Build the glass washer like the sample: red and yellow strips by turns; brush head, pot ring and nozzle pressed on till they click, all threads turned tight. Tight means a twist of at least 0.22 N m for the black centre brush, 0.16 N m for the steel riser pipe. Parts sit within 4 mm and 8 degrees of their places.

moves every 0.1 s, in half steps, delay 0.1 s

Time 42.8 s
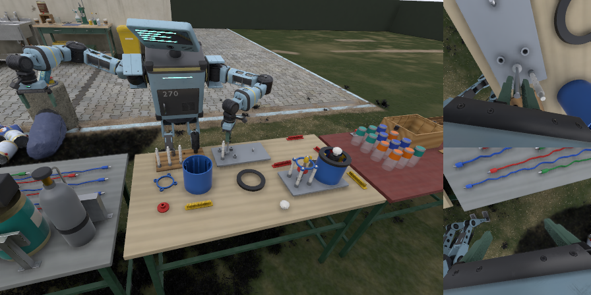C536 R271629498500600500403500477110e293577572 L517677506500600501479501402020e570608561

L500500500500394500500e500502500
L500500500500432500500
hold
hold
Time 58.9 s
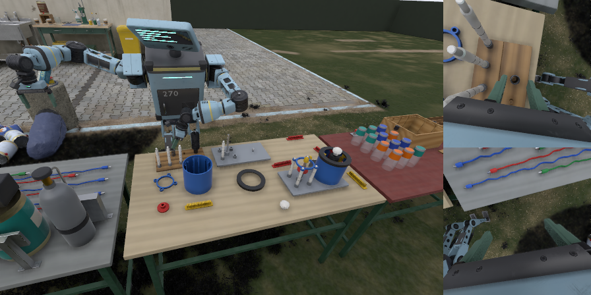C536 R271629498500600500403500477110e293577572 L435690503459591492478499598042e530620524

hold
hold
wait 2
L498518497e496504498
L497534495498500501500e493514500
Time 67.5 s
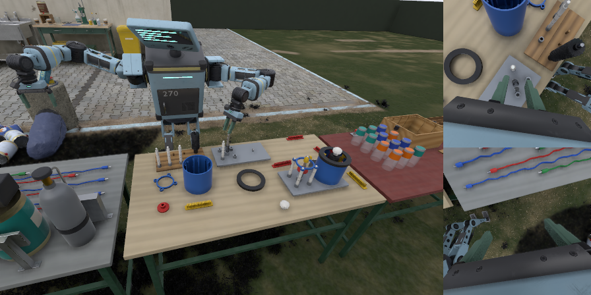C536 R271629498500600500403499477110e293577572 L513657500473593476443504582034e576603578

L428504412505556469500e428480350
L429514410506558471500
L430526411508560474500
L429530414509558476500
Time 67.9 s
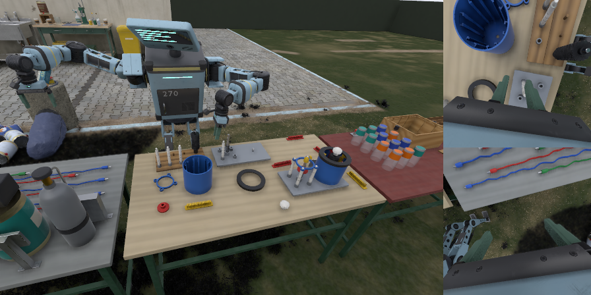C536 R271629498499600500403499477110e293577572 L497659481487599489485508598034e560598547

L437534423509552480500
L449536435510544485500
L466536455507530489500
L482534474503516493500
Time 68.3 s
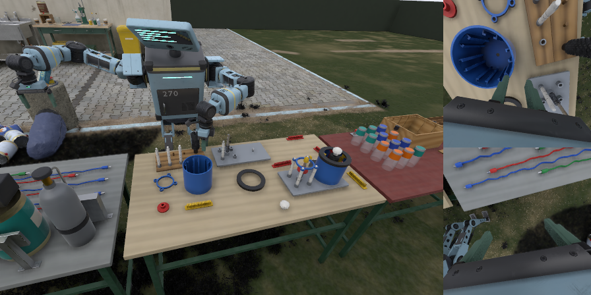C536 R271629498500600500403499477110e293577572 L484666466498600500522500598034e537600526

L496522489499508498500
hold
hold
L500500500500498500500
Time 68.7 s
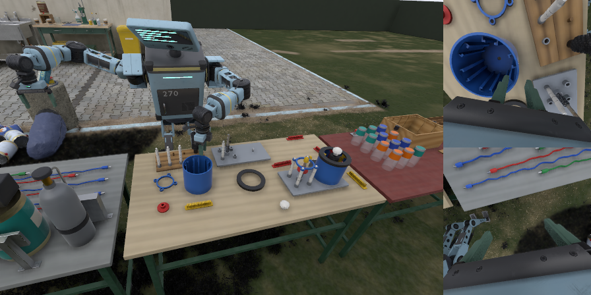C536 R271629498500600500403500477110e293577572 L483669464500600501528499596034e531603523

hold
hold
hold
L500500500500500500484
hold
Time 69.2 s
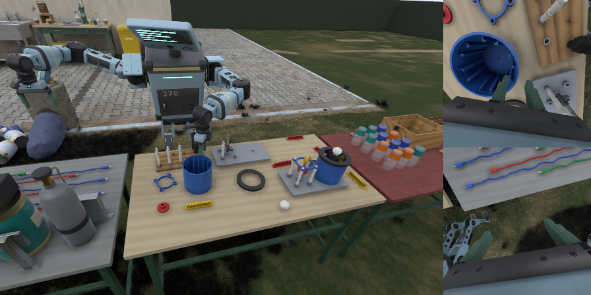C536 R271629498500600500403500477110e293577572 L483669463500600501527499596034e531603522

hold
hold
L500516500
L500542500
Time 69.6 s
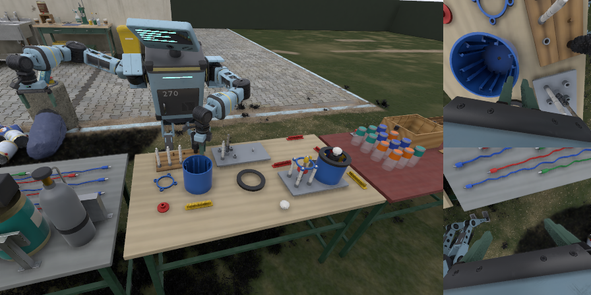C536 R271629498500600500403500477110e293577572 L483669463500600501527499596018e531603522

L500556500
L499552498
L499534498
L500516500
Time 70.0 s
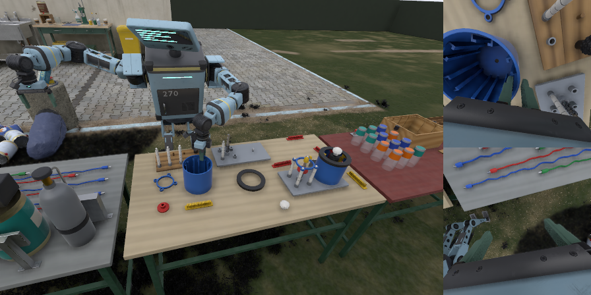C536 R271629498500600500403500477110e293577572 L483680463500600501527499596018e530608522

hold
hold
L500500500502500499482
hold
hold
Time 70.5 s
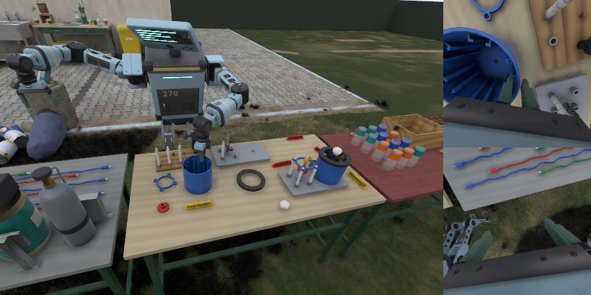C536 R271629498500600500403500477110e293577572 L483681463500600501527499596018e530609522

hold
hold
hold
L501474502
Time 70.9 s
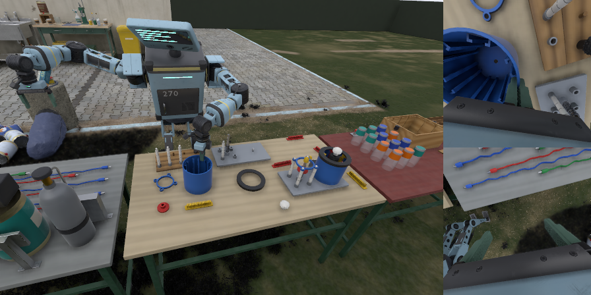C536 R271629498500600500403500477110e293577572 L483681463500600501527499596003e530609522

L501444502
L499410498
L499388498496500500500e510438505
L500380500e511434510
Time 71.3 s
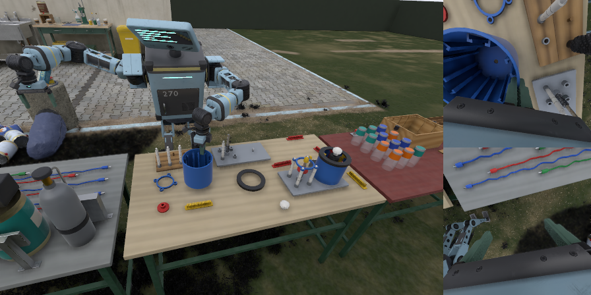C536 R271629498500600500403500477110e293577572 L483668464501600503527497596003e530604522

L504382507498496501500e509438511
L518388517498486501500e522444522
L533398531497474499500e538448533
L554422551497460499500e560454550
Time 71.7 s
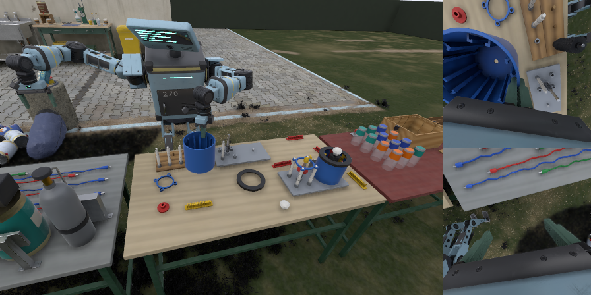C536 R271629498500600500403500477110e293577572 L485643466501600502520498598003e533590524

L570450570498448501500
L578474579498442501500
L582494581498438501500
L582500581498436501500
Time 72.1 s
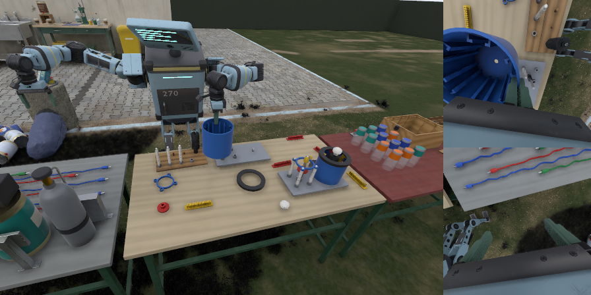C536 R271629498500600500403500477110e293577572 L501633481500600502480498598003e548583537

L583502583497436499500
L583502583499438498500
L582504581500438500500e556512597
L584506580500436500500e551514604
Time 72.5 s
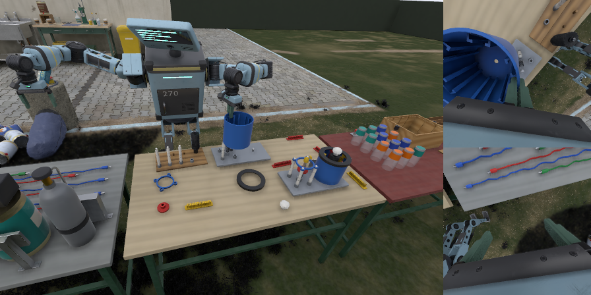C536 R271629498500600500403500477110e293577572 L519634499500600502436499577003e565585557

L581512580499438498500e544520609
L575532574499444498500
L567554565499450498500
L549584547499462498500
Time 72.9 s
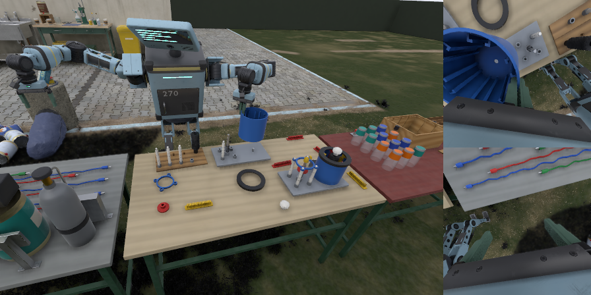C536 R271629498500600500403500478110e293577572 L537639516499600501409499541003e575590579

L532598530499476498500
L515594514501488497500
L505580504501496497500
L499558498
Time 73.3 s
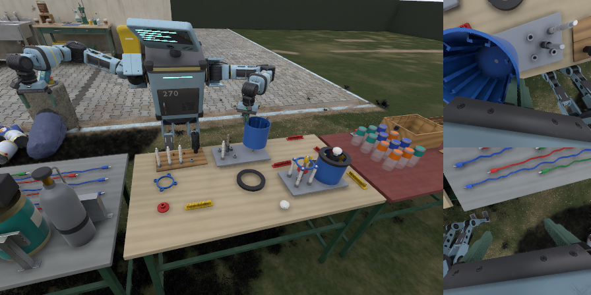C536 R271629498500600500403500477110e293577572 L543660521499600501403499526003e577599590

L500540500
L500520500
hold
hold
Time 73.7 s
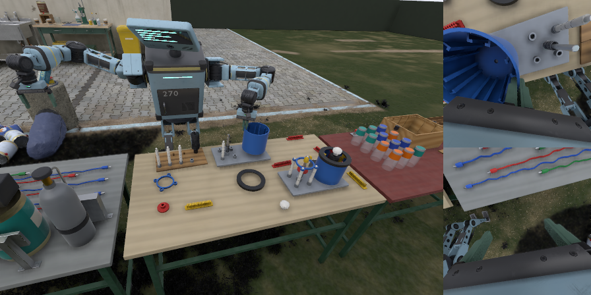C536 R271629498500600500403500477110e293577572 L543668521499600501403499526003e578602589

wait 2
L500498500498500497500
L499502503
L499506503
L499506503
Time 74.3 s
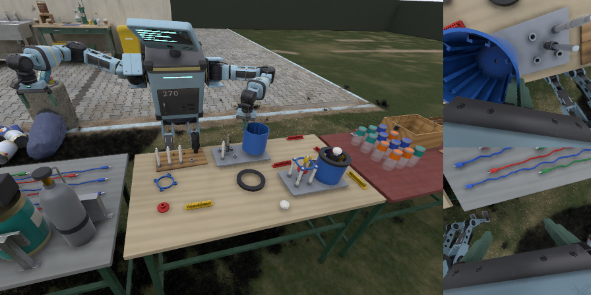C536 R271629498500600500403500477110e293577572 L542668522500600501403500526003e578602589

L500506500
L500508500
L500508500
L500508500e500494496
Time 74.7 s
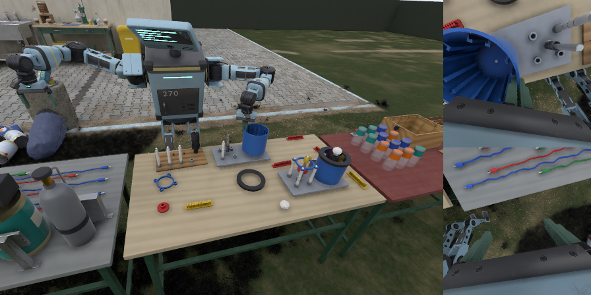C536 R271629498500600500403500477110e293577572 L542670522500600500403500526003e578602589

L500508500
L500506500
L500508500
L500508500
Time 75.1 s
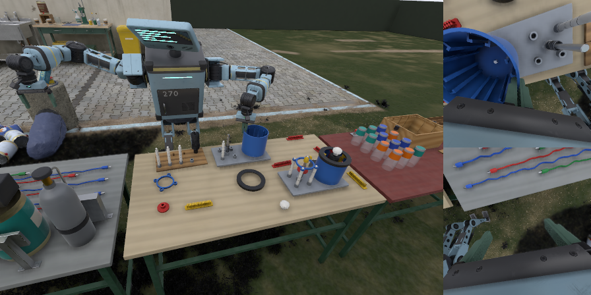C536 R271629498500600500403500477110e293577572 L542673522500600501403500526003e577602589

L500508500
L502508499
L502504499
L500500500
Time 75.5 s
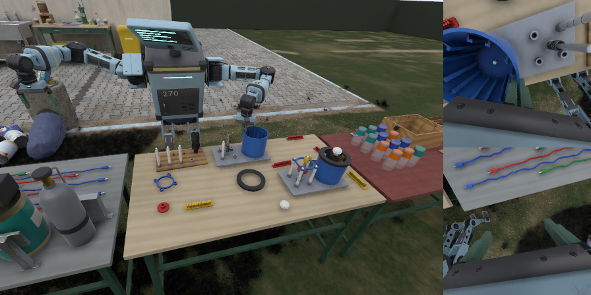C536 R271629498500600500403500477110e293577572 L542675522500600501403500526003e577603588

hold
hold
L500500500500500500513
hold
hold
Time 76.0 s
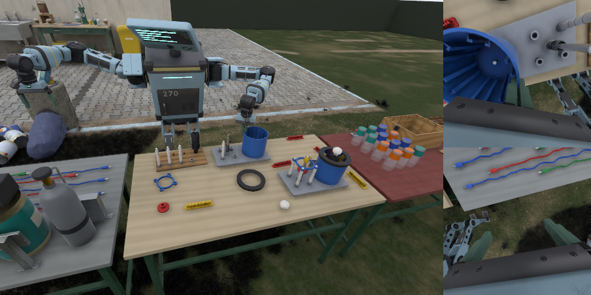C536 R271629498500600500403500477110e293577572 L542675522500600501404500526007e577603588

hold
L500488500
L501462502
L495446499
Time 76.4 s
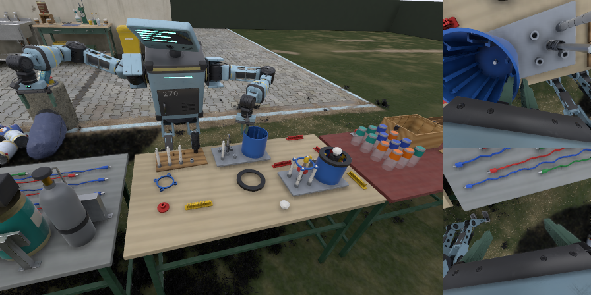C536 R271629498500600500403500477110e293577572 L542675522500600501403500526016e577602588

L484448496500502500500
L460458484500506500500
L429470471500512500500
L406482461500516500500e480474409
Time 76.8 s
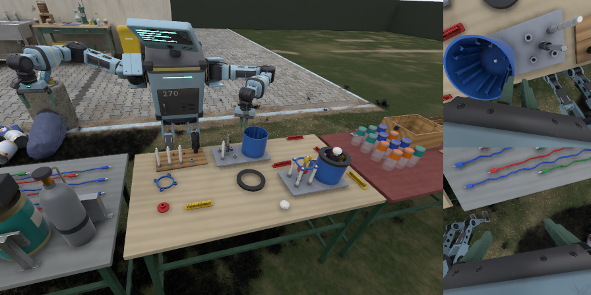C536 R271629498500600500403500477110e293577572 L538664520500600500404500528016e577600586

L397492457503518501500e474474399
L397498457501518502500e462482394
L397502457500518500500e453488395
L397502457500518500500e446490399
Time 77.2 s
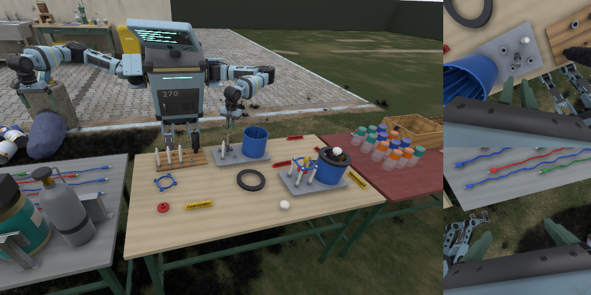C536 R271629498500600500403500477110e293577572 L516661511500600501409500540016e571595565

L395504458500518500500e439494403
L395504458498518501500e434496409
L397504457499518503500e429498417
L397502457501518502500
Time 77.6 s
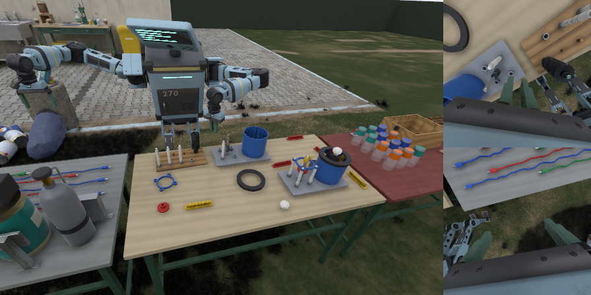C536 R271629498499600500403499477110e293577572 L493662502501600501415500553016e557593543

L397500457500518500500
L397506457498518501500
L397508457498518501500
L405510462498518501500
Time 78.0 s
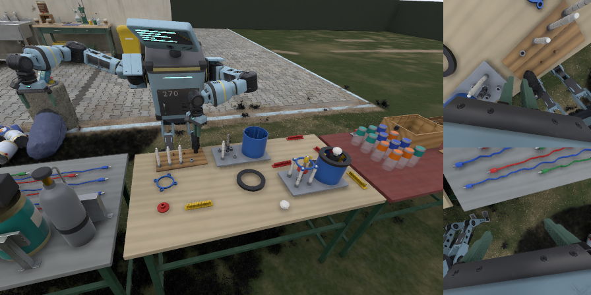C536 R271629498499600500403499477110e293577572 L470663493500600501423499564016e538594527

L419514467500516500500e422508463
L440520473500510500500
L461524482498506501500
L480520491498504501500
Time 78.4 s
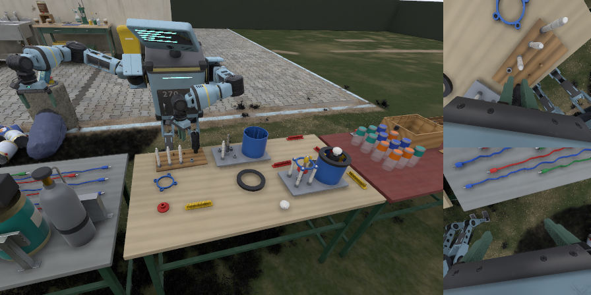C536 R271629498500600500403500477110e293577572 L452666486501600502431499572016e520597518

L493510497
hold
hold
hold
hold
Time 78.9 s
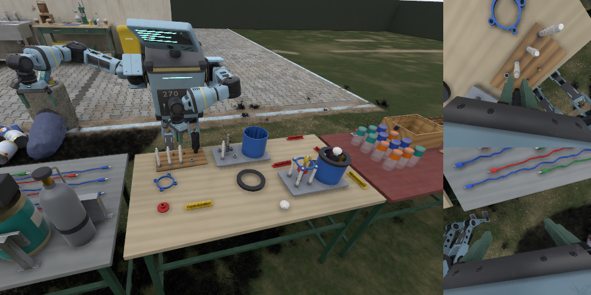C536 R271629498500600500403500477110e293577572 L449669485500600501432499573016e517599517

L500500500500500500518
hold
hold
hold
L500512500
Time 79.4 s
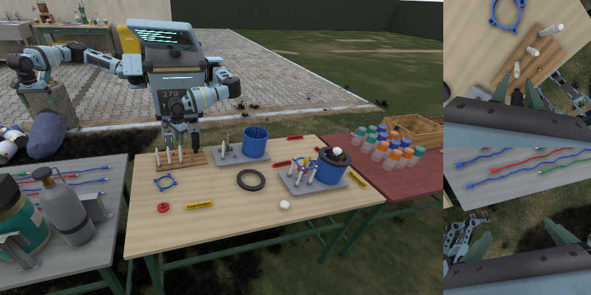C536 R271629498500600500403500477110e293577572 L449669485500600501432499573034e518599517

L500532496
L500548496
L499556498
L499552498
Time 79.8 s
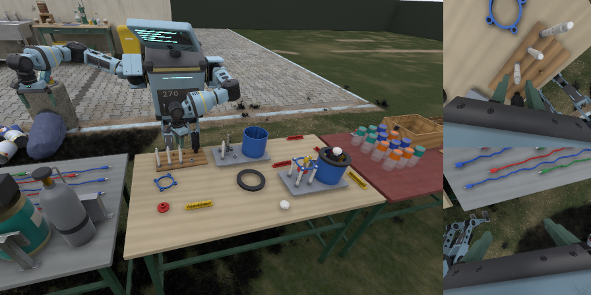C536 R271629498500600500403500477110e293577572 L449677484500600501432499573034e517602517

L500540500
L502524499
L500510500
hold
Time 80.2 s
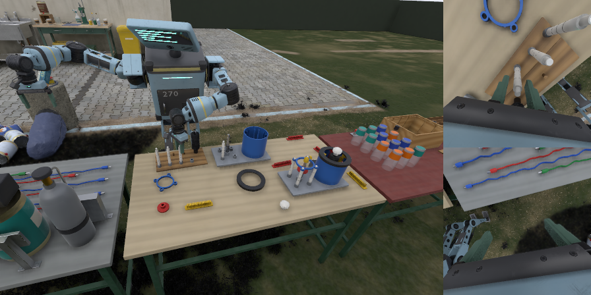C536 R271629498500600500403500477110e293577572 L449684484500600501432499574034e516607517

L500500500
hold
L500500500498500501476
hold
L502498499500500500500
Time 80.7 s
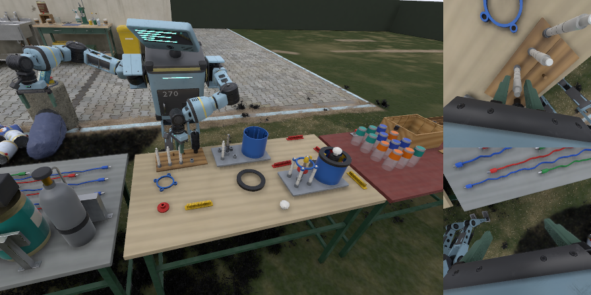C536 R271629498500600500403500477110e293577572 L449684484500600500432500574023e516608517

hold
L500500500
hold
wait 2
L500480500
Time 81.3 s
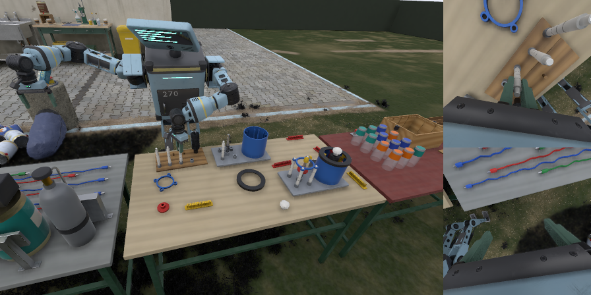C536 R271629498500600500403500477110e293577572 L449684484500600500432500574015e516608517

L501458502
L508448505
L521452511
L550460526
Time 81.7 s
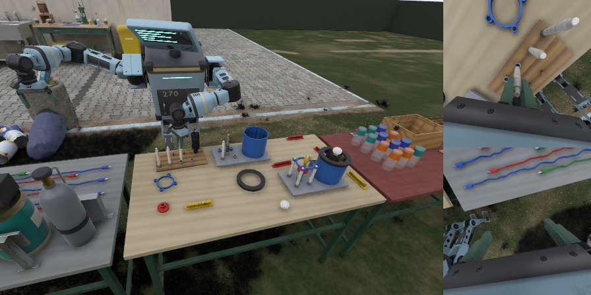C536 R271629498500600500403500477110e293577572 L450676485500600500432500574015e518604517

L579472541e582470535
L595480550
L602488553
L603496555
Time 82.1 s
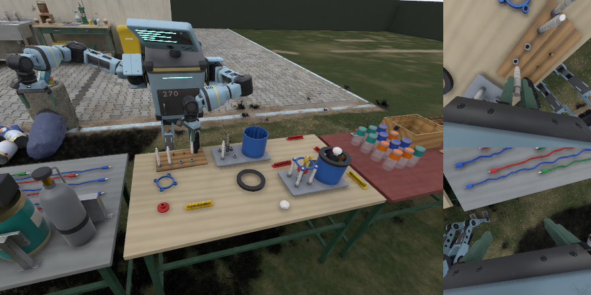C536 R271629498500600500403500477110e293577572 L468670494500600500432500573015e534597524

L602498553
L601500551e581494577
L599504552e577496585
L589510547e565504580
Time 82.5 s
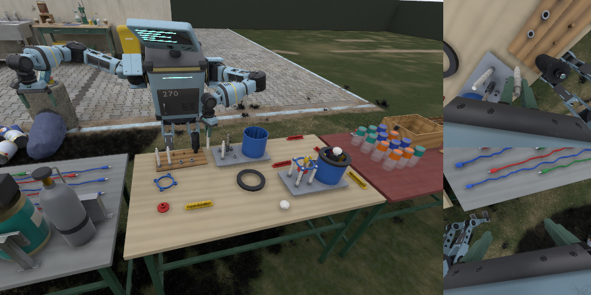C536 R271629498500600500403500477110e293577572 L490669505500600500432500574015e554597539

L572516538e551508570
L549520527
L529520513
L513514506
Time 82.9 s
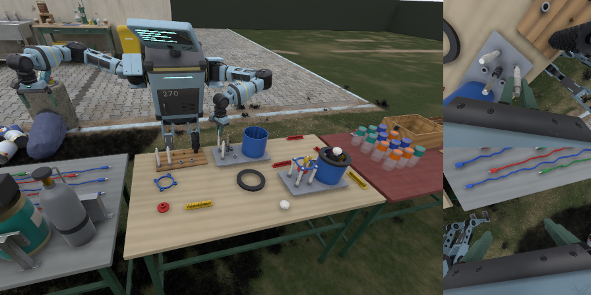C536 R271629498500600500403500477110e293577572 L505673512500600501432499574015e566598554

hold
hold
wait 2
L502504499
L502508499498500501500
